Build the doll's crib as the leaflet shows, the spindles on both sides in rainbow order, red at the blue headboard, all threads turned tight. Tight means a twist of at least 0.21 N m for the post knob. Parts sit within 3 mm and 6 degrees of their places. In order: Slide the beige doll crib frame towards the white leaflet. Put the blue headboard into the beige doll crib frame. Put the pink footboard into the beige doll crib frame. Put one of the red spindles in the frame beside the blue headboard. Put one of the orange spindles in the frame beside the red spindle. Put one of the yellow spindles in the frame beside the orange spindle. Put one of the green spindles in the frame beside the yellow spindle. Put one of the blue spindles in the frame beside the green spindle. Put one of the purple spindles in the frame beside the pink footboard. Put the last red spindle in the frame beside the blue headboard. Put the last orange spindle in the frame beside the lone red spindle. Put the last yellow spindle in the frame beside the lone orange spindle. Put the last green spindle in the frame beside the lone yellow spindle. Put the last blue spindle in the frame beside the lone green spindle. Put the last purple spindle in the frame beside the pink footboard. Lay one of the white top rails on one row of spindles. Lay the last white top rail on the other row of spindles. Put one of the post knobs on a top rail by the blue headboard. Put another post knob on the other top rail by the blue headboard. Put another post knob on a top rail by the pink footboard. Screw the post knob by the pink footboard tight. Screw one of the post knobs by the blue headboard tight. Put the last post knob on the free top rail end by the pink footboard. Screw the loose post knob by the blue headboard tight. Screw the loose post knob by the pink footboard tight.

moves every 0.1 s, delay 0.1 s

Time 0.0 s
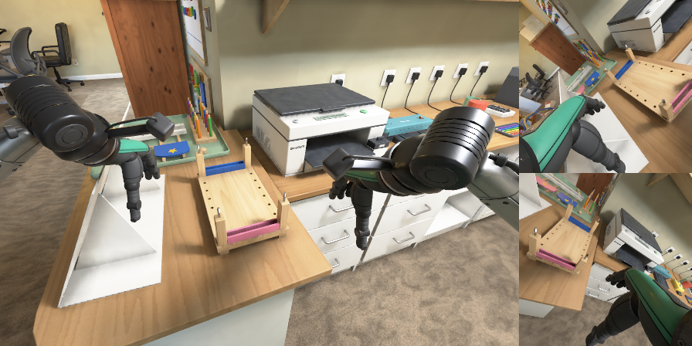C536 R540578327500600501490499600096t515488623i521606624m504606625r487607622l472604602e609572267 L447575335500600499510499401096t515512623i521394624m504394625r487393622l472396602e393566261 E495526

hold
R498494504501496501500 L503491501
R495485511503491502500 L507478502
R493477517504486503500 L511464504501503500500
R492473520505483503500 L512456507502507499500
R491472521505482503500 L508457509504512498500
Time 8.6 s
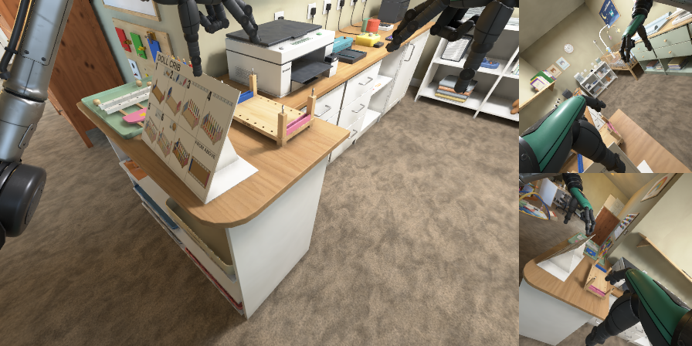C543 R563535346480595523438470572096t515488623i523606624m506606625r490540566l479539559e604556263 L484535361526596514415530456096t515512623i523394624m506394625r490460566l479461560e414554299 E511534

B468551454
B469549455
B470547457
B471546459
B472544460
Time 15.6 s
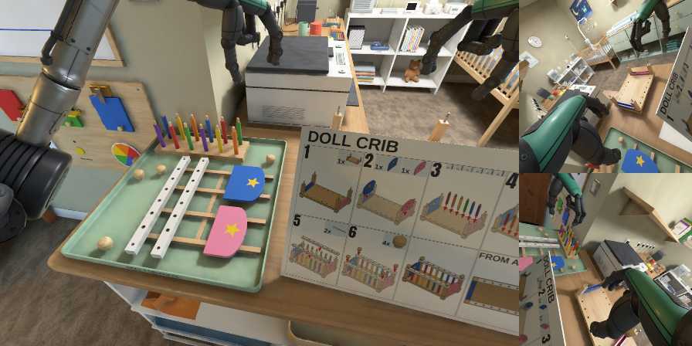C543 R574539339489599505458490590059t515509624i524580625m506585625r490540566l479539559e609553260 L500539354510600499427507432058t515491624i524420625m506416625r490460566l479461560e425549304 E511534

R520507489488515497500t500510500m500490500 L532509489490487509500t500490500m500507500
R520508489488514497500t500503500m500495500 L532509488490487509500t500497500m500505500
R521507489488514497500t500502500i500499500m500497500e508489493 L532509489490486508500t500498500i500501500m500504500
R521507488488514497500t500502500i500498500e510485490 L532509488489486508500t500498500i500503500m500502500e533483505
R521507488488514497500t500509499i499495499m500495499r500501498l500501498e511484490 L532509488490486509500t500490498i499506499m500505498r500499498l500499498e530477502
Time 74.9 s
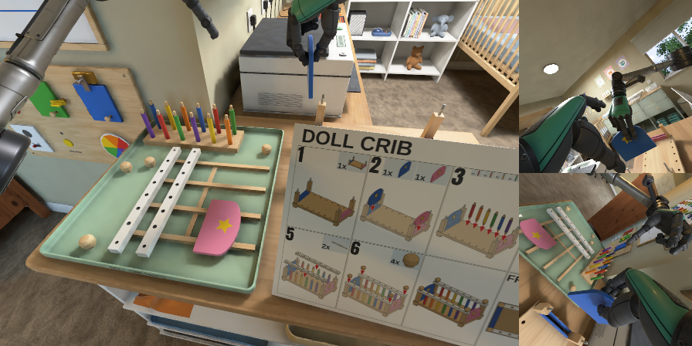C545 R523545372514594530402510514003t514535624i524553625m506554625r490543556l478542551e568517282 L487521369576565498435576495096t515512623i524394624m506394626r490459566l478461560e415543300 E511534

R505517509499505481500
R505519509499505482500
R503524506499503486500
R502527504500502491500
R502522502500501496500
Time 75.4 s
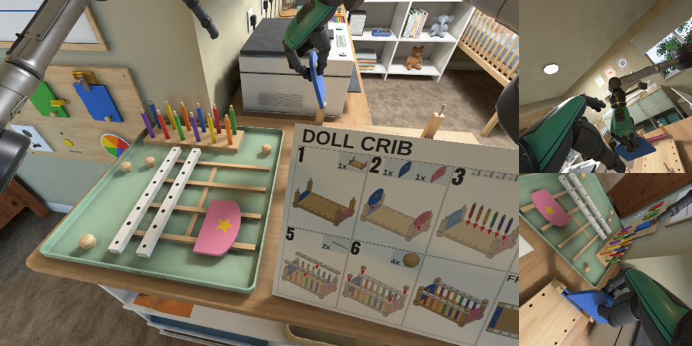C545 R526557376541587527409536520003t514535624i524553625m506554625r490543556l478542551e554519284 L487521369576565498435576495096t515512623i524394624m506394626r490459566l478461560e415543300 E511534

R501513501
R500506500
R499503499
R500501499
hold
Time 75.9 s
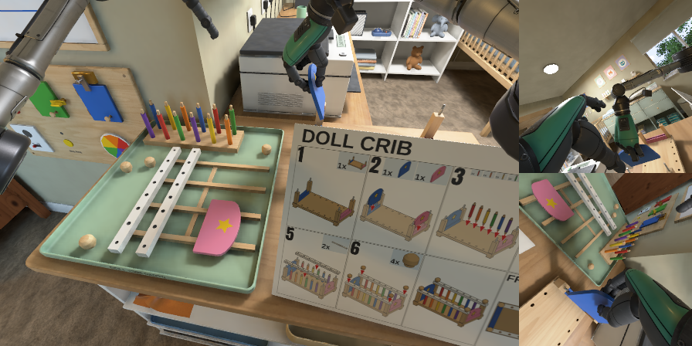C545 R527560376541587527409537520003t514535624i524553625m506554625r490543556l478542551e556521284 L487521369576565498435576495096t515512623i524394624m506394626r490459566l478461560e415543300 E511534

hold
hold
hold
R500499502504500502500t501516495i498492497m499492496e515494497
R501498503508501504500
R503498502508501504500
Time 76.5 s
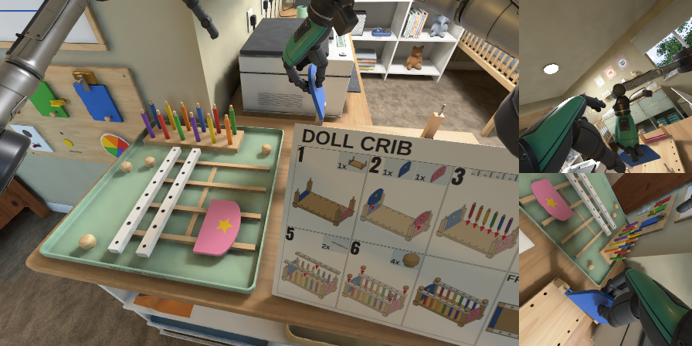C545 R527560377540587530409535521003t514535624i524553625m506554625r490543556l478542551e561519283 L487521369576565498435576495096t515512623i524394624m506394626r490459566l478461560e415543300 E511534

R502498501506501503500
R501499501503500502500
hold
L499500500
hold
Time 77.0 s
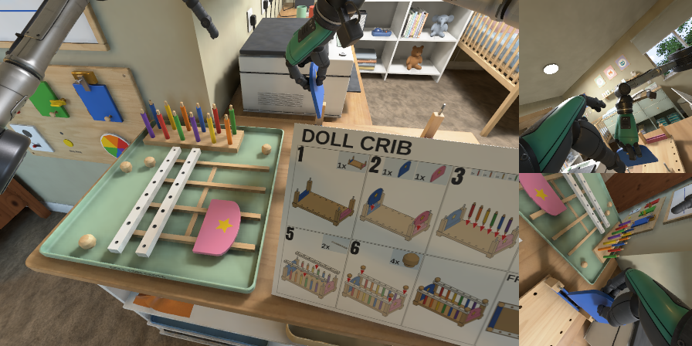C545 R527560378537586535408529524003t514535624i524553625m505554625r490543556l478542551e566518283 L487521369576565498435576495096t515512623i524394624m506394626r490459566l478461560e415543300 E511534

hold
hold
R500500502496503500500
R500501505492505501500
R498504503490505502500
R498510500494503501500
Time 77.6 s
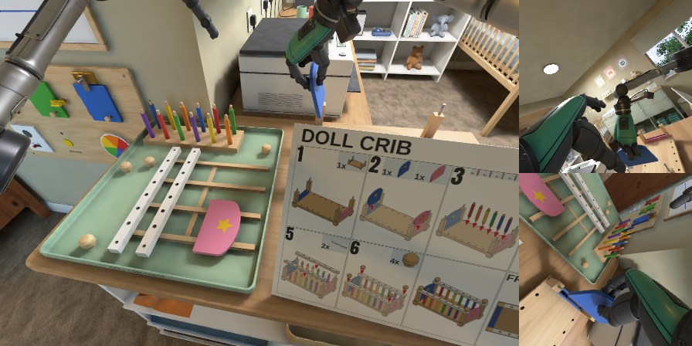C545 R527561379537589526408530526003t514535624i524553625m505554625r490543556l478542551e555521284 L487521369576565498435576495096t515512623i524394624m506394626r490459566l478461560e415543300 E511534

R499514499
R502514500
R501512500500500500500
R500509500
R500506500
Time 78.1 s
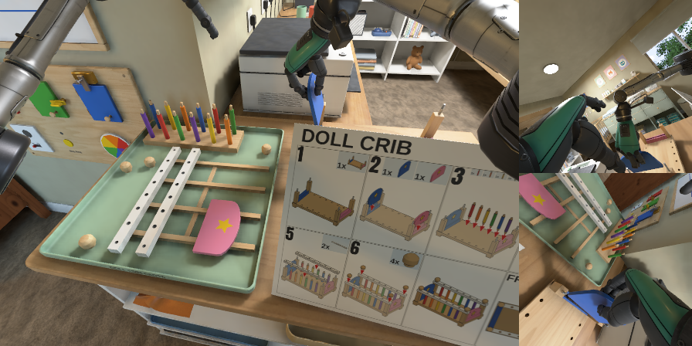C545 R527567379537590523409531527003t514535624i524553625m505554625r490543556l478542551e554524285 L487521369576565498435576495096t515512623i524394624m506394626r490459566l478461560e415543300 E511534

R501503502
R501502504
R500501505
R500502503e468506498
R500503501e483505499
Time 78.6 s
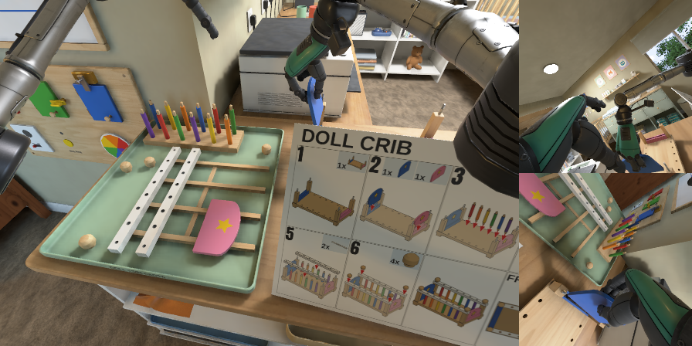C545 R527569380537590523409530527003t514535624i524553625m505554625r490543556l478542551e545526285 L487521369576565498435576495096t515512623i524394624m506394626r490459566l478461560e415543300 E511534

R501505501501500499500e509501501
R502508500503499498500e540498502
R501508494505498498500e558495500
R500509491506498499500
R499507491506498500500
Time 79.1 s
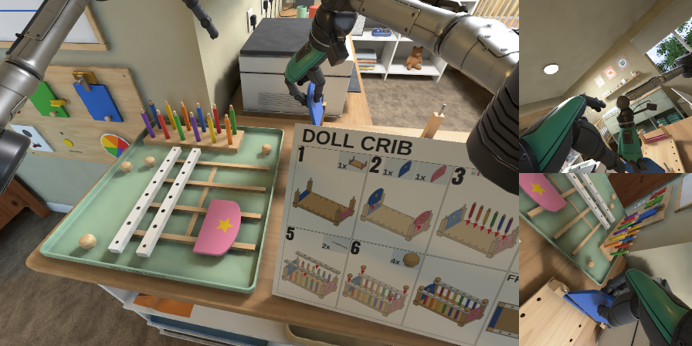C545 R527572379539588528409532526003t514535624i524553625m505554625r490543556l478542551e562525285 L487521369576565498435576495096t515512623i524394624m506394626r490459566l478461560e415543300 E511534

R499505494
R499502497502499500500
hold
hold
R500499499
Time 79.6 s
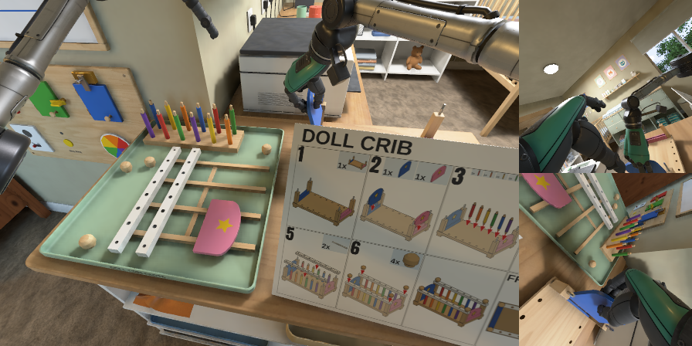C545 R527574378538586533408530527003t514535624i524553625m505554625r490543556l478542551e568525284 L487521369576565498435576495096t515512623i524394624m506394626r490459566l478461560e415543300 E511534

Re499494500
Re497487499
Re494483499
Re493482498
Ri498491497m500491495e492483498
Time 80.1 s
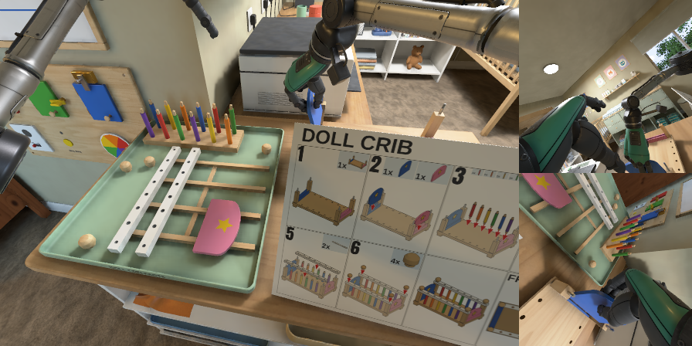C545 R527574378538586533408530526003t514535624i524553625m505554625r490543556l478542551e566519283 L487521369576565498435576495096t515512623i524394624m506394626r490459566l478461560e415543300 E511534

Re491483497
Re489484497
Re488485498
Re486488497
Re487491498
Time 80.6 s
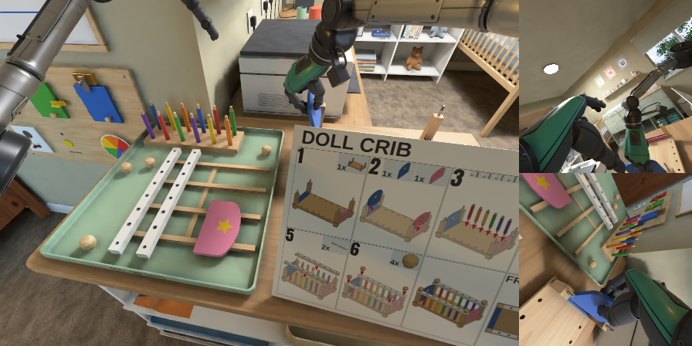C545 R527574378538586533408530526003t514535624i524552625m505553625r490543556l478542551e561513282 L487521369576565498435576495096t515512623i524394624m506394626r490459566l478461560e415543300 E511534

hold
hold
hold
hold
hold
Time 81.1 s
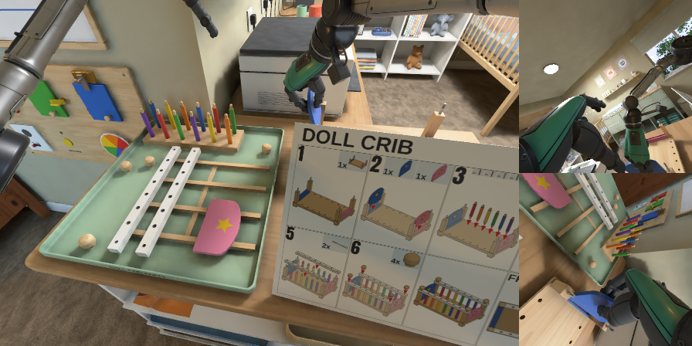C545 R527574378538586533408530526003t514535624i524552625m505553625r490543556l478542551e559510281 L487521369576565498435576495096t515512623i524394624m506394626r490459566l478461560e415543300 E511534

R500508500500500504500
R500515500501501507500
R501520499e516512502 Le500500500
R501517499e512513503
R500512500
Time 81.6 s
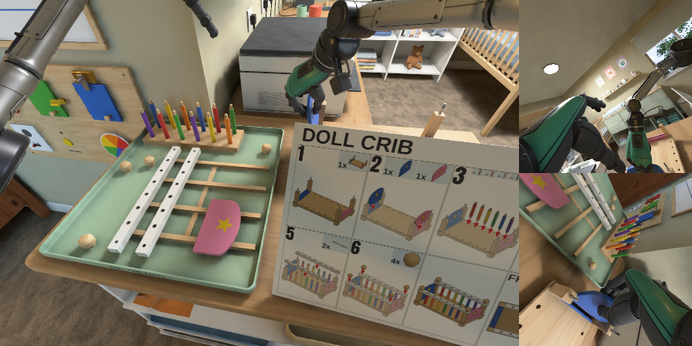C545 R527580378533588533407524527003t514535624i524552625m505553625r490543556l478542551e564514282 L487521369576565498435576495096t515512623i524394624m506394626r490459566l478461560e415543300 E511534

R500507500
R499504499
R499502499e504506502
R498501500t502517494m500492496
R497501501
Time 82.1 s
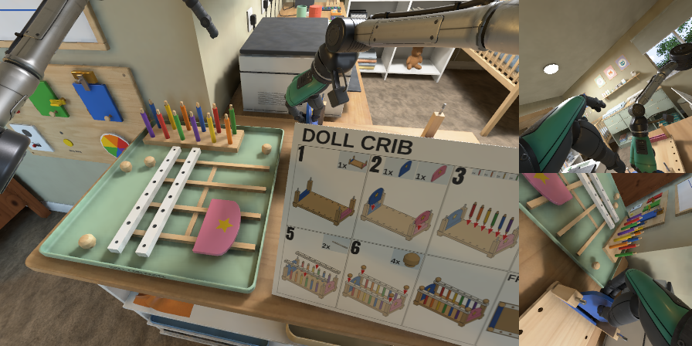C545 R527583378533588533407525527003t514535624i524552625m506553625r490543556l478542551e565517282 L487520369576565498435576495096t515512623i524394624m506394626r490459566l478461560e415543300 E511534

R499499500
R501500499e505505500
R501500499
R499501500500500501500
R501501499501500505500
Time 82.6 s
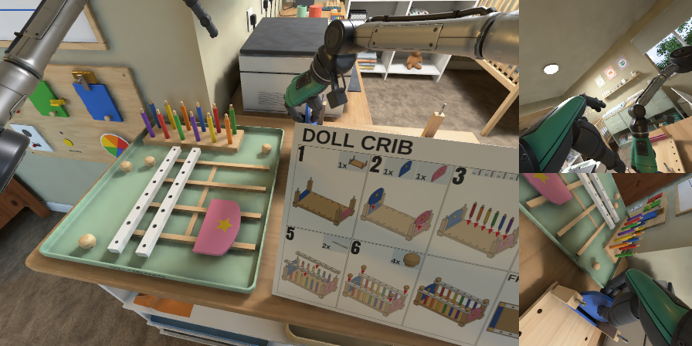C545 R527584378533589533407524527003t514535624i524552625m506553625r490543556l478542551e566519283 L487521369576565498435576495096t515512623i524394624m506394626r490459566l478461560e415543300 E511534

R505500498502500510500e526508496
R512499497504500514500e540513492
R515499496505499516500
R515500496505499517500
R513502496504500516500
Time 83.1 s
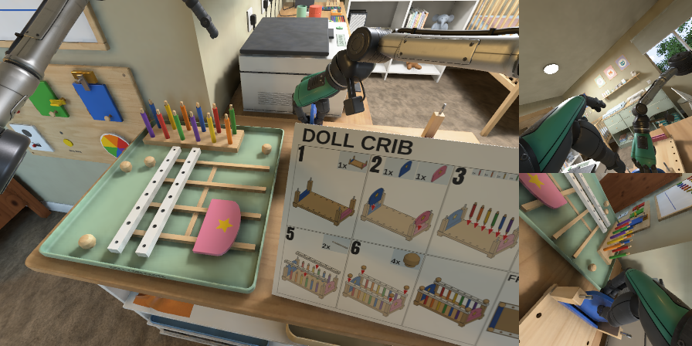C545 R530584377514591538404504527003t514535624i524552625m506553625r490543556l478542551e582525279 L487521369576565498435576495096t515512623i524394624m506394626r490459566l478461560e415543300 E511534

R509504497502500511500
R506505498501500507500
R503505499t503517494i497491496m500493496
R501506499500500501500
hold
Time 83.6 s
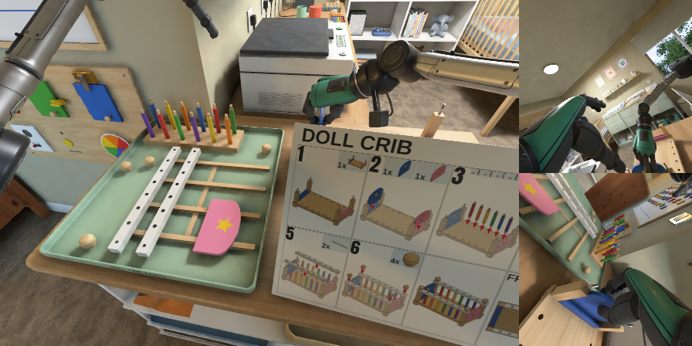C545 R533584377501591542404488527003t514535624i523552625m507553624r490543556l478542551e589529277 L487521369576565498435576495096t515512623i524394624m506394626r490459566l478461560e415543300 E511534

hold
hold
R497501500498501495500
R494497501497503490500
R491493502496504486500
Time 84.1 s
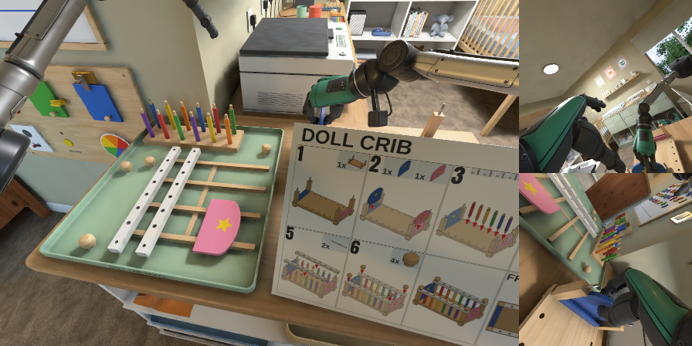C545 R532584376507591540405494529003t514535624i523552625m507553624r490543556l478542551e586527278 L487521369576565498435576495096t515512623i524394624m506394626r490459566l478461560e415543300 E511534

R490489502497504485500t504518494i498492497m499494497
R490484502497502484500e468475507
R490482502496501484500
R490482503496500484500
R490485502497500486500e471496506
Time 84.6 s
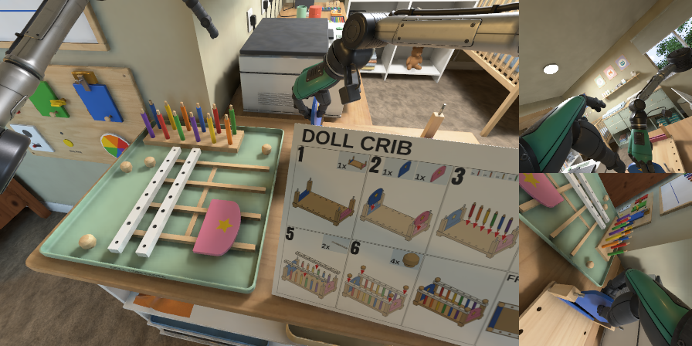C545 R529578378532589534408521532003t514535624i523553626m507554625r490543556l478542551e571517281 L487521369576565498435576495096t515512623i524394624m506394626r490459566l478461560e415543300 E511534

R493489501498500490500
R496493500498501494500
R499496500
R499497500500500498500 L500499499
hold
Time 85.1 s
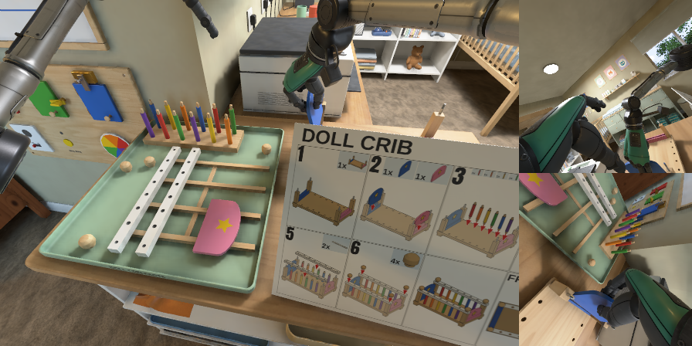C545 R527574378541586531411532532003t514535624i523553626m507554625r490543556l478542551e564517283 L487521369576565498435576495096t515512623i524394624m506394626r490459566l478461560e415543300 E511534

hold
hold
R500507500498500503500
R501514500497500506500
R502519500
R502517500499500502500
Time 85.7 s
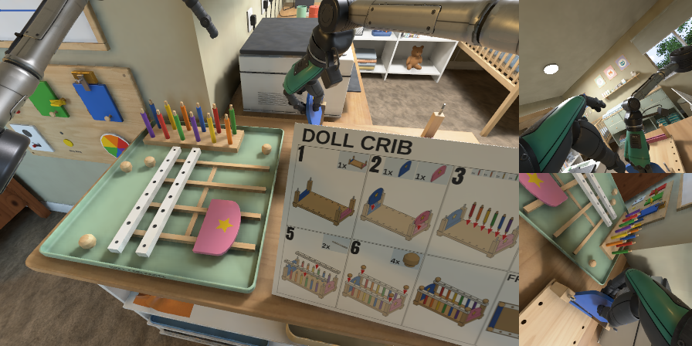C545 R527579378537588529409528531003t514535624i523553626m507554625r490543556l478542551e565520283 L487521369576565498435576495096t515512623i524394624m506394626r490459566l478461560e415543300 E511534

R501512499
R500506499
hold
R499501500
R497501500
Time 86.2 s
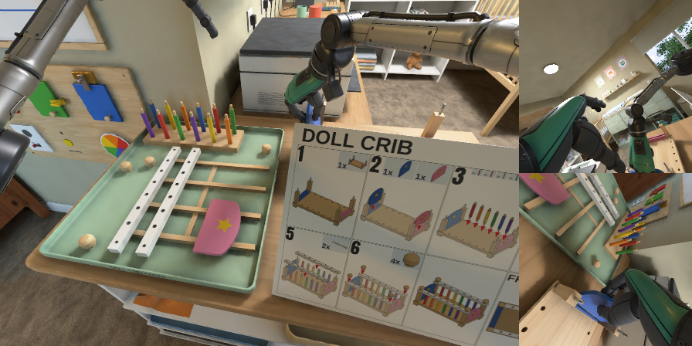C545 R527582378537588529409528531003t514535624i523553626m507554625r490543556l478542551e565522284 L487521369576565498435576495096t515512623i524394624m506394626r490459566l478461560e415543300 E511534

R496501501
R499500500
R502500499
R501500499
R498500500
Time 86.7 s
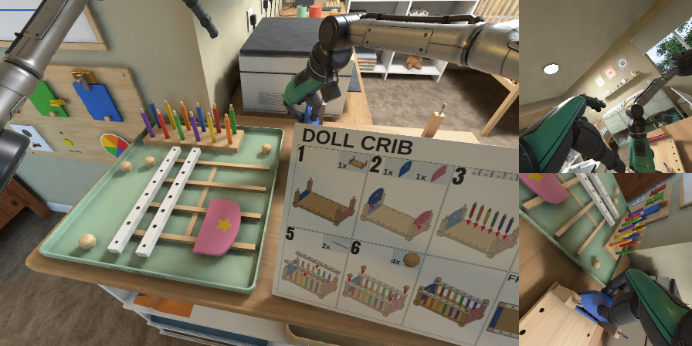C545 R527583378537588529409528531003t514535624i523553626m507554625r490543556l478542551e565523284 L487521369576565498435576495096t515512623i524394624m506394626r490459566l478461560e415543300 E511534

R499500500
R502500499
R501501499
R498500500
R499500500
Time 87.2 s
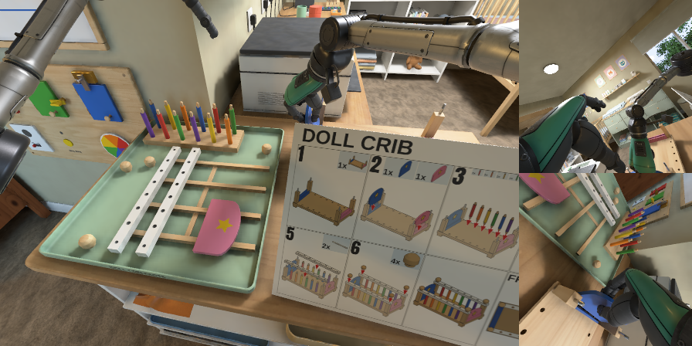C545 R527583378537588529409528531003t514535624i523553626m507554625r490543556l478542551e564523284 L487521369576565498435576495096t515512623i524394624m506394626r490459566l478461560e415543300 E511534

R502500499
R501501499
R499500500501500501500
R501499500502500505500
R506498498502500510500e522498495
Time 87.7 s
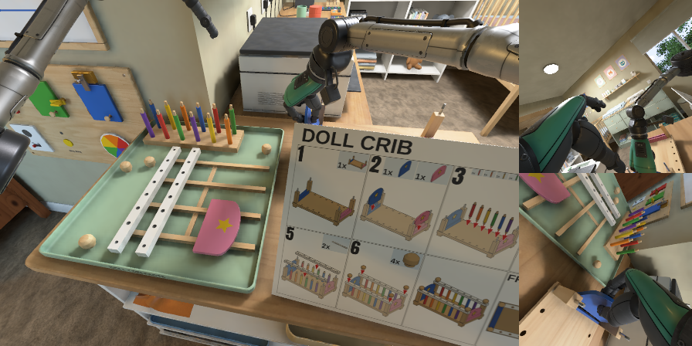C545 R526584378536589529409527531003t514535624i523553626m507554625r490543556l478542551e566523284 L487521369576565498435576495096t515512623i524394624m506394626r490459566l478461560e415543300 E511534

R511498497503500514500
R513498496504500516500
R514501496504500517500
R513502496504500516500
R510504497503500512500
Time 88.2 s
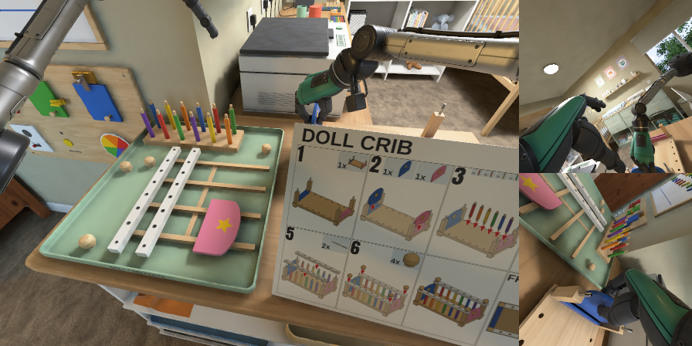C545 R532584377511593535405499532003t514535624i523553626m507554625r490543556l478542551e583527279 L487521369576565498435576495096t515512623i524394624m506394626r490459566l478461560e415543300 E511534

R506504498502500507500
hold
R501504499500500501500
R500504500
hold
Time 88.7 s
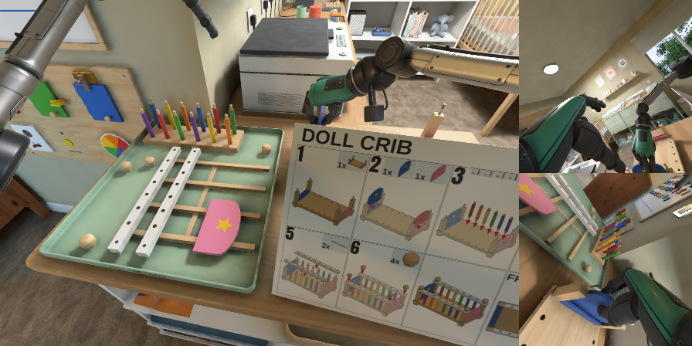C545 R533584377504593538406491532003t514535624i523553626m507554624r490543556l478542551e587529278 L487521369576565498435576495096t515512623i524394624m506394626r490459566l478461560e415543300 E511534

hold
hold
R497499501498499494500
R493494502497498489500
R489487503496498484500e469478510
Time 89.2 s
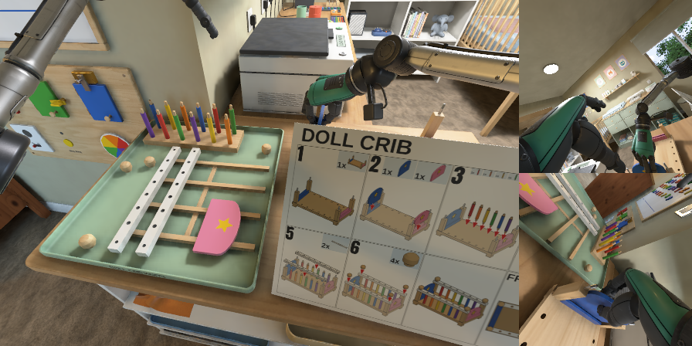C545 R532583377512593535405501530003t514535624i523553626m507554625r490543556l478542551e583527279 L487521369576565498435576495096t515512623i524394624m506394626r490459566l478461560e415543300 E511534

R488481503496499482500
R488478502495500481500
R489481502495500482500
R491485502497500486500i499492497
R494490501498500491500
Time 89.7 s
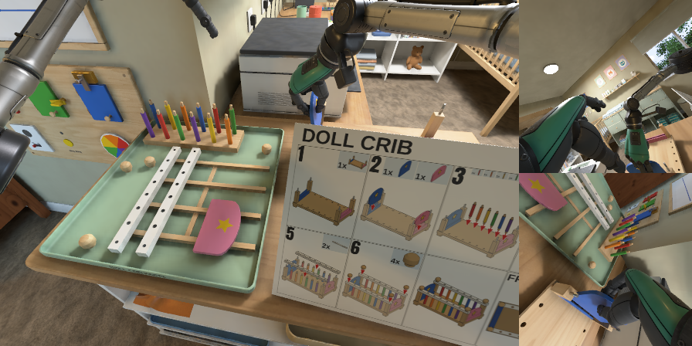C545 R528575378538588529409529529003t514535624i523553626m507554625r490543556l478542551e565520283 L487521369576565498435576495096t515512623i524394624m506394626r490459566l478461560e415543300 E511534

R497494500
R499497500500500498500
R500498500
R499499500500500499500
hold
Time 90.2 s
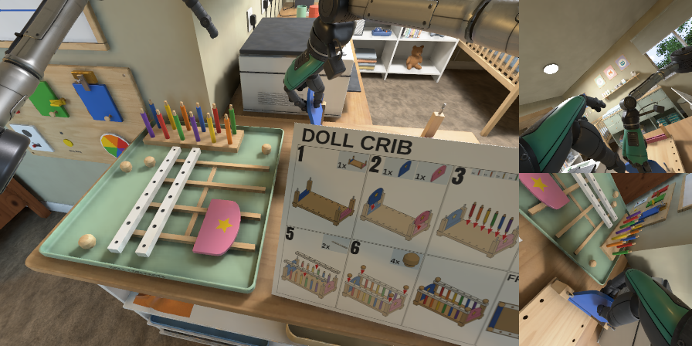C545 R527573378540587528410532529003t515535624i524553626m507554625r490543556l478542551e561519284 L487521369576565498435576495096t515512623i524394624m506394626r490459566l478461560e415543300 E511534

hold
hold
R500509499501500503500
R501518498502500505500
R502522498
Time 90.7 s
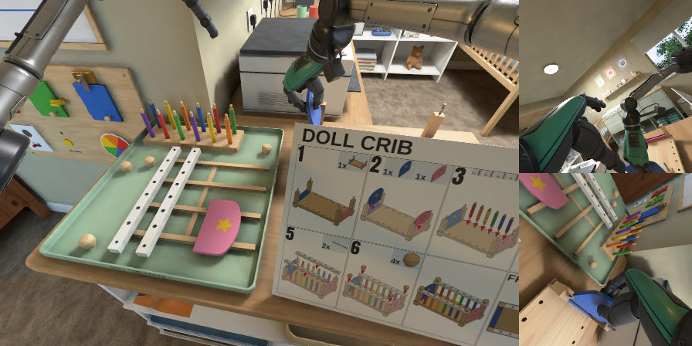C545 R527577378538588529409529529003t515535624i524553626m507554625r490543556l478542551e564520284 L487521369576565498435576495096t515512623i524394624m506394626r490459566l478461560e415543300 E511534

R501518499
R500514499e500503501
R500510499
R500505499
R499503499
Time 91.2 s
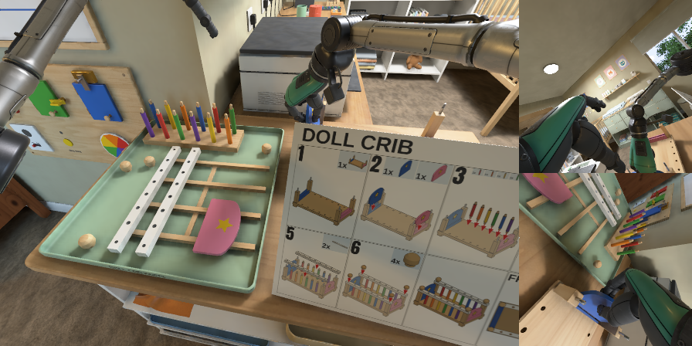C545 R527584378536588530408528529003t514535624i524553626m507554625r490543556l478542551e566522284 L487521369576565498435576495096t515512623i524394624m506394626r490459566l478461560e415543300 E511534

R498501500
R496501500
R498500500t505517494
R502500499
R501500499
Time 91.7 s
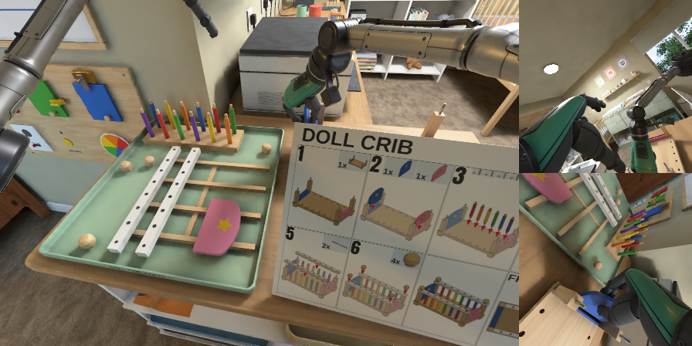C545 R527584378536588530408528529003t515535624i524553626m507554625r490543556l478542551e565523284 L487521369576565498435576495096t515512623i524394624m506394626r490459566l478461560e415543300 E511534

R499500500
R499500499
R502500499
R501500499
R498501500500500501500
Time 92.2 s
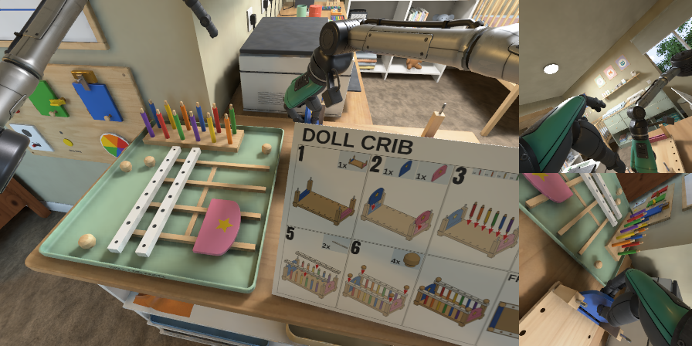C545 R527585378536588530408528529003t515535624i524553626m507554625r490543556l478542551e565523284 L487521369576565498435576495096t515512623i524394624m506394626r490459566l478461560e415543300 E511534

R500500499501500505500
R505498498502500510500
R511497497504500514500
R514499496504500516500
R514500495504500517500
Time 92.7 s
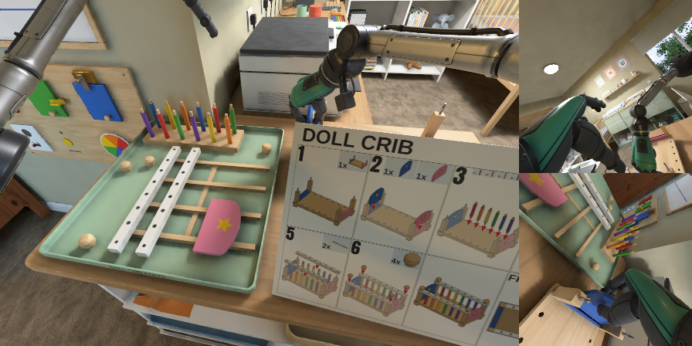C545 R529585377521592534405511530003t515536624i524553626m507554625r490543556l478542551e576525281 L487521369576565498435576495096t515512623i524394624m506394626r490459566l478461560e415543300 E511534

R513502496504500516500e532511488
R510503497503500512500e523510490
R506503498502500507500
R502502498
R501502499500500501500
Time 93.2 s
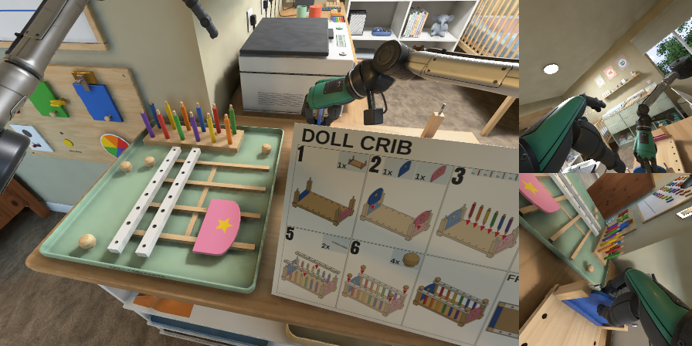C545 R533586376505592538405493529003t515536624i524553626m507554625r490543556l478542551e586530278 L487521369576565498435576495096t515512623i524394624m506394626r490459566l478461560e415543300 E511534

hold
hold
hold
R500502499
R500504499
R500505499
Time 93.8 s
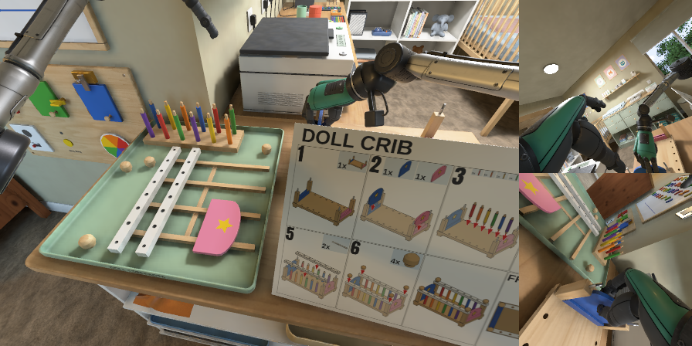C545 R533588376504593538405492530003t515536624i524553626m507554625r490543556l478542551e587530278 L487521369576565498435576495096t515512623i524394624m506394626r490459566l478461560e415543300 E511534

R500504499
R500503499
hold
R500501499
hold
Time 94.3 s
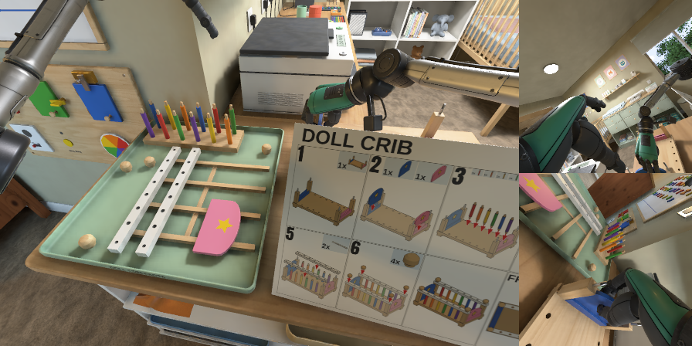C545 R533589376504593538405492530003t515536624i524553626m507554625r490543556l478542551e587531278 L487521369576565498435576495096t515512623i524394624m506394626r490459566l478461560e415543300 E511534

hold
hold
R500500499
R500501499
hold
R500501499
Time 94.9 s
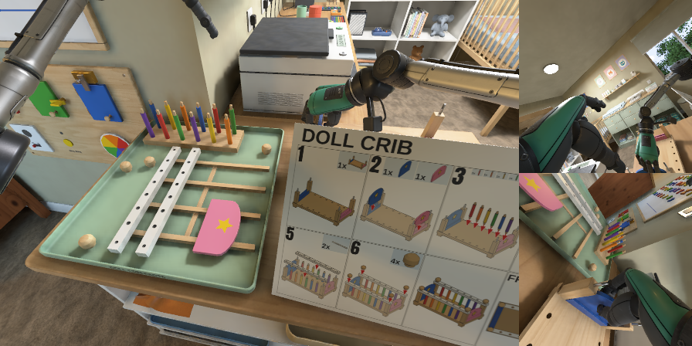C545 R533590376504592538405492530003t515536624i524553626m507554625r490543556l478542551e587532278 L487521369576565498435576495096t515512623i524394624m506394626r490459566l478461560e415543300 E511534

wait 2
Re499496500
Re496489502
R499501499e494484501
Re493483501
Re492483501
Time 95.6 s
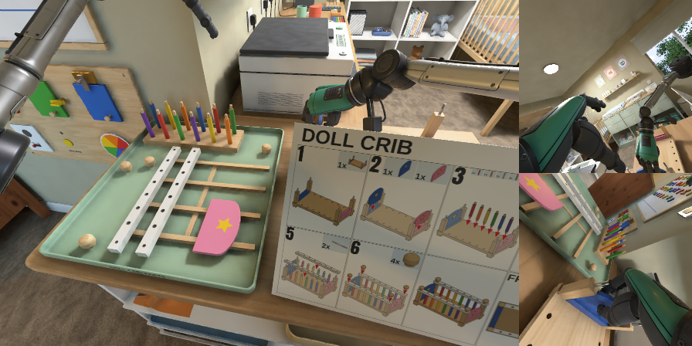C545 R533590376504592538405492530003t515536624i524553626m507554625r490543556l478542551e585526278 L487521369576565498435576495096t515512623i524394624m506394626r490459566l478461560e415543300 E511534

Re491484501
Re491486501
hold
hold
hold
